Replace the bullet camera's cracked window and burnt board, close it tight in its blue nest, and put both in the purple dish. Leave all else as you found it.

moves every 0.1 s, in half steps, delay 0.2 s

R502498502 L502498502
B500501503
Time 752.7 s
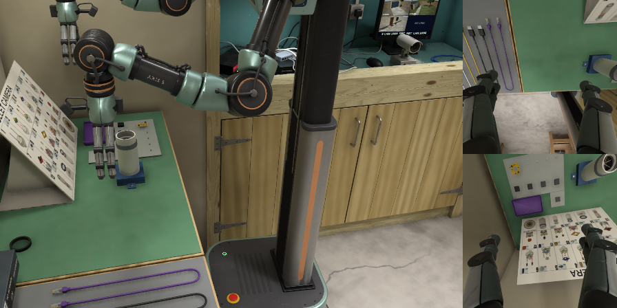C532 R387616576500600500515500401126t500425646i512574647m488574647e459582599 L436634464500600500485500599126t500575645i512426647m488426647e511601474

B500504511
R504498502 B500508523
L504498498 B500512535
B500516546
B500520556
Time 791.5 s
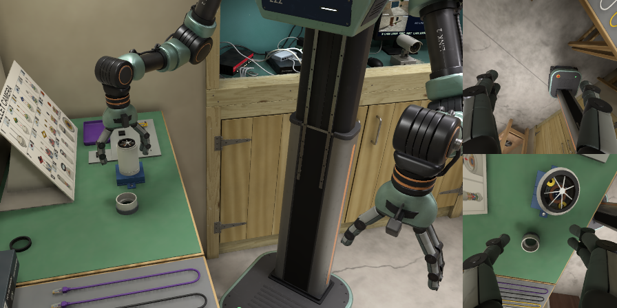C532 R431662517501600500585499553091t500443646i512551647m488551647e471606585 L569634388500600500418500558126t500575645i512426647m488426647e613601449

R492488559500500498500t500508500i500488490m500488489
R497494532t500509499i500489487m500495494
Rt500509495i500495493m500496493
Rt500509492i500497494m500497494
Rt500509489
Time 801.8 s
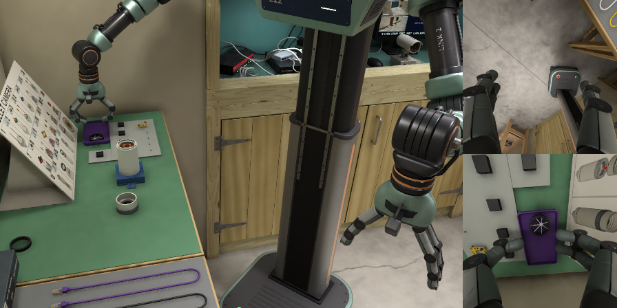C532 R392675582497600500403497476045t500468630i512530631m488531631e449567613 L569634388500600500418500558126t500575645i512426647m488426647e613601449

hold
R502496500
hold
hold
Rt500495505i500506505m500505505
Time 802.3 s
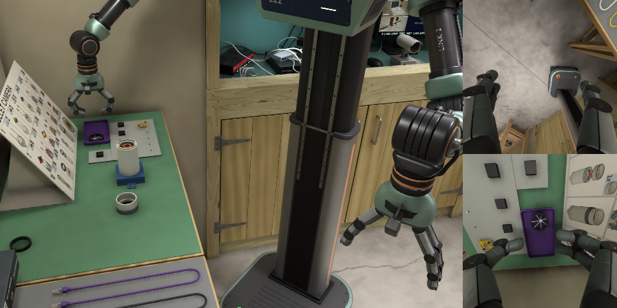C532 R392671582497600500403497476045t500468630i512530631m488531631e446562613 L569634388500600500418500558126t500575645i512426647m488426647e613601449

Rt500486513i500519514m500519514
Rt500467516i500534516m500533516
Rt500466511i500536510m500536510
Rt500475504
Rt500486499i500512499m500512499
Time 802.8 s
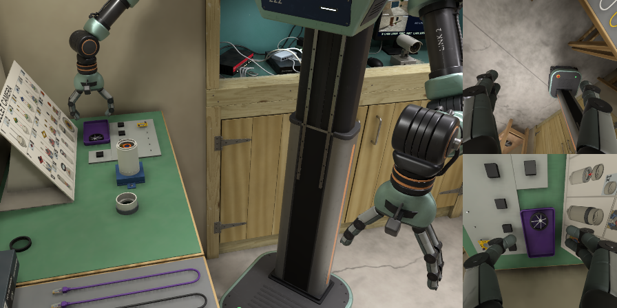C532 R392671582497600500403497476106t500439647i512562647m488562647e446562613 L569634388500600500418500558126t500575645i512426647m488426647e613601449

hold
Ri500501500
R506496499500502500500t500504499i500495500m500496500
R516492486500516500500t500512500i500487500m500488500
R525486471498534500500m500488500
R535478453498550500500t500510500i500489500m500489500
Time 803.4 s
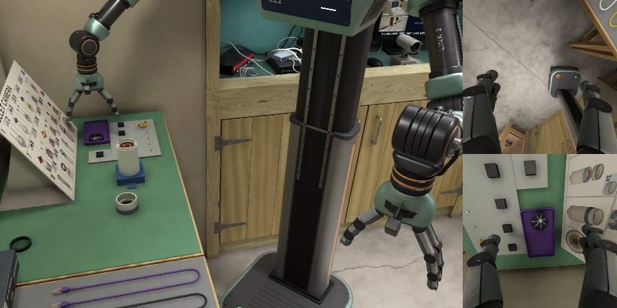C532 R392671581497600500403497477125t500428646i512571647m488571647e446561614 L569634388500600500418500558126t500575645i512426647m488426647e613601449

R542474444500560498500t500507500i500489500m500489500
R547472439500566498500t500506500i500488500m500489500
R547474439500568498500t500505500i500488500m500489500
R549474439498568500500t500506500i500495500m500490500
R547472439498568500500t500507500i500495500m500496500
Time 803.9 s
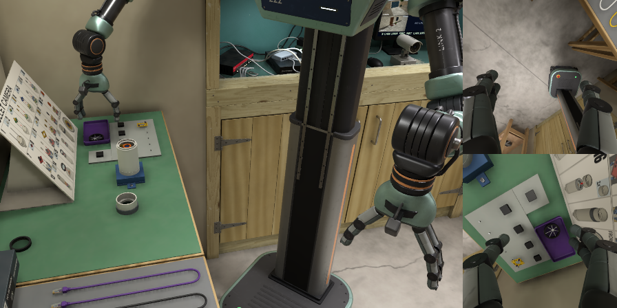C532 R402665568498600501403498526092t500443646i512552647m488552647e442554612 L569634388500600500418500558126t500575645i512426647m488426647e613601449

R547472441498568500500t500508500i500496500m500496500
R547474439498570500500t500503500i500499500m500499500
R549476441498568498500i500497500m500495500
R549480439498568498500t500500499i500499500m500499500
R547490439500568500500t500504499m500499500
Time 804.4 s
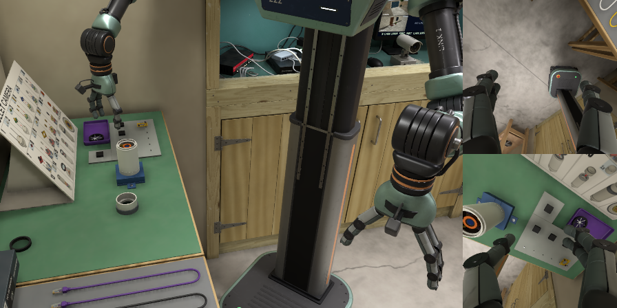C532 R413659552499600501435499576077t500451646i512546647m488545647e445560612 L569634388500600500418500558126t500575645i512426647m488426647e613601449

R547500437500570500500t500502500i500498500m500499500
R547506439498570500500t500505500i500496500m500497500
R546506443498564500500t500501500i500499500m500499500
R540506450500556500500t500505500i500497500m500497500
R530504461500542500500t500501500i500502500m500502500
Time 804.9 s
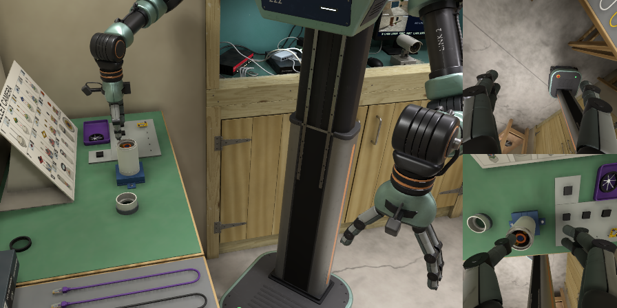C532 R425658536500600500490500600071t500454646i512543647m488542647e458586606 L569634388500600500418500558126t500575645i512426647m488426647e613601449

R516502480500524502500
Rt500499500i500502500
Rt500499500
hold
hold
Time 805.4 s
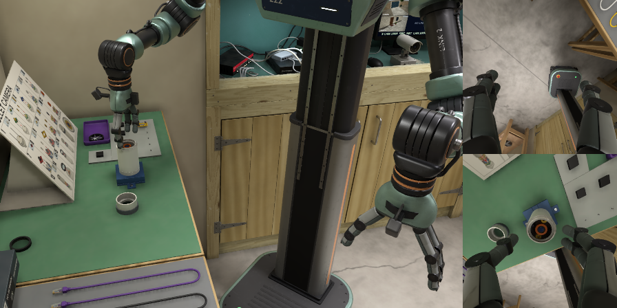C532 R430659528500600500516500599070t500456646i512544647m488543647e464595601 L569634387500600500418500558126t500575645i512426647m488426647e613601449

R502498502
hold
hold
hold
hold
hold
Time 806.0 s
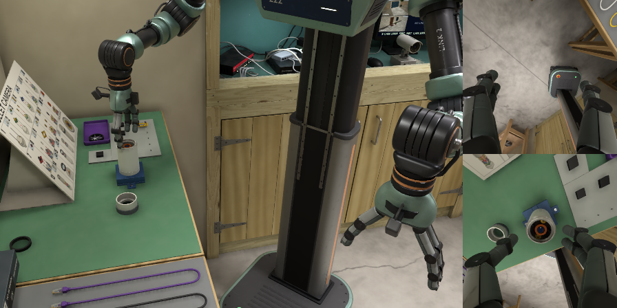C532 R430659529500600500516500599071t500455646i512544647m488544647e464595601 L569634388500600500418500558126t500575645i512426647m488426647e613601449

R502500504
hold
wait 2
R500520502
R500542502
R502552502
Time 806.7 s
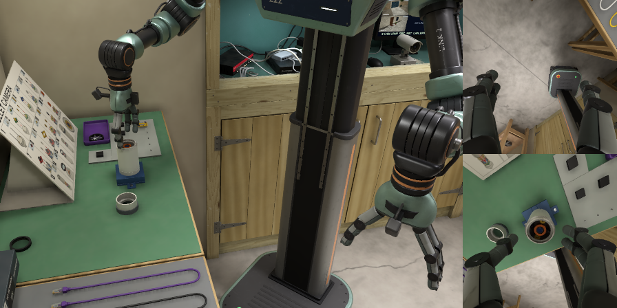C532 R430661529500600500516500599071t500455646i512544647m488544647e464595601 L569634388500600500418500558126t500575645i512426647m488426647e613601449

R502544500
R502526502
hold
R502500502
hold
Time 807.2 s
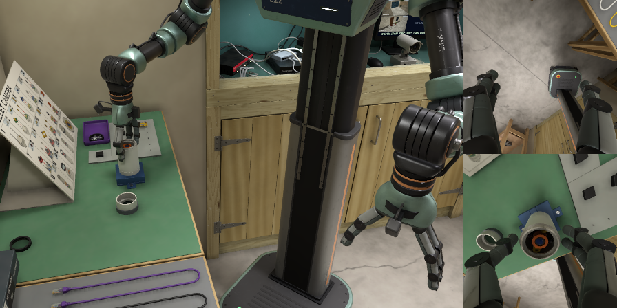C532 R430670529500600500516500599071t500455646i512544647m488544647e470600597 L569634387500600500418500558126t500575645i512426647m488426647e613601449

Rt500504500i500496500m500496500
Rt500512500i500488500m500488500
Rt500512500
Rt500512500i500488500m500488500
Rt500502499i500499499m500499499
Rt500515496i500491498m500491498
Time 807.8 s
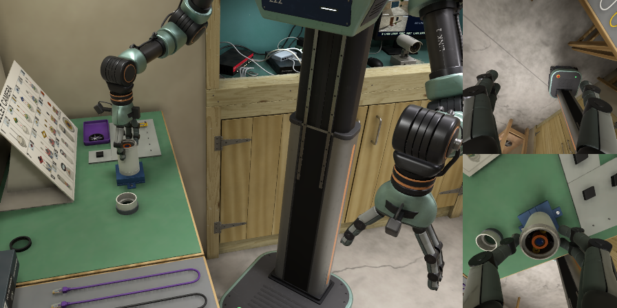C532 R430670529500600500516500599055t500463646i512535647m488535647e470600597 L569634388500600500418500558126t500575645i512426647m488426647e613601449

Rt500527491i500482495m500481495
Rt500532489i500477494m500476494
R502498502500492500500t500530490
R502498502500450500500t500532489i500474493m500473493
R502498502500406500500
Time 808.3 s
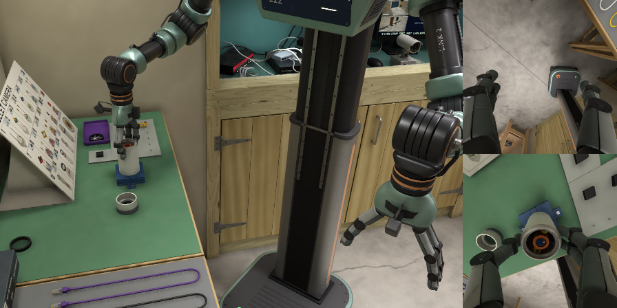C532 R430670529500600500516500599050t500466645i512534646m488534646e470600597 L569634387500600500418500558126t500575645i512426647m488426647e613601449

R502496502500380500500
R502496502500378500500
R502498502500376500500
R502498502500376500500
R502498504500374500500
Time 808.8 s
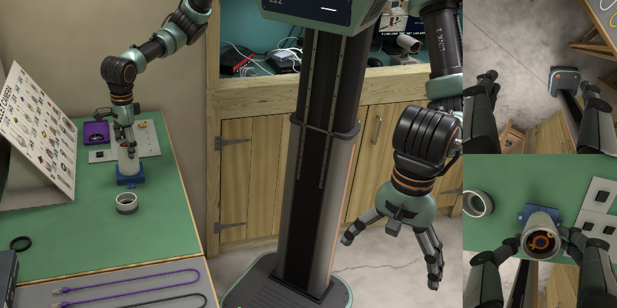C532 R430670529500600500435500576050t500466645i512533646m488534646e470600597 L569634388500600500418500558126t500575645i512426647m488426647e613601449

R502496504500374500500
R502496504500378500500
R502498504500374500500
R502498504500374498500
R502498504500374500500
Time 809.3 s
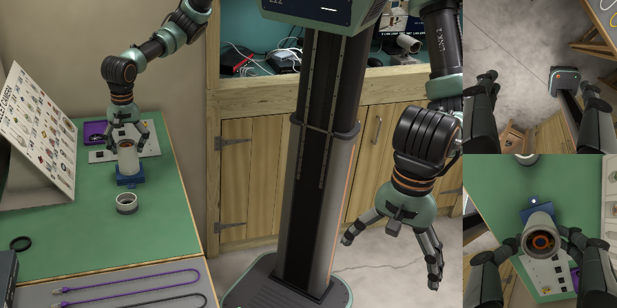C532 R430670529500600500403500477050t500466645i512533646m488534646e470600598 L569634387500600500418500558126t500575645i512426647m488426647e613601449

R502498504500376500500
R502496504502378500500
R500498504502378500500
R500498502502382500500
R500496504502380500500
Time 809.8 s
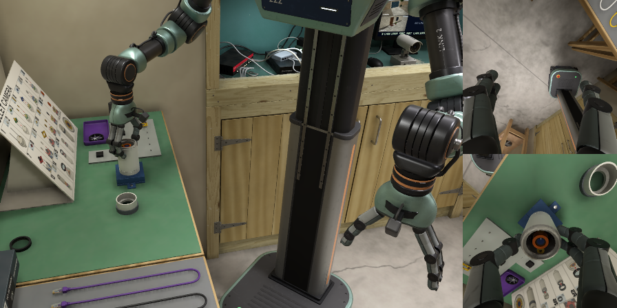C532 R430670530500600500476500403050t500466645i512533646m488534646e469599598 L569634387500600500418500558126t500575645i512426647m488426647e613601449

R500496504500382500500
R500498502500382500500
R500498502502384500500
R500496502502382502500
R500496502500384502500
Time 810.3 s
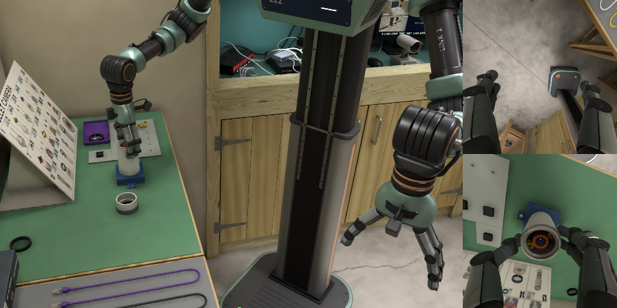C532 R430670529501600499572499431050t500466645i512533646m488534646e469599598 L569634388500600500418500558126t500575645i512426647m488426647e613601449

R500498500500382502500
R500498500500384500500
R500496500500380500500
R500496500500378502500
R502498500500402502500
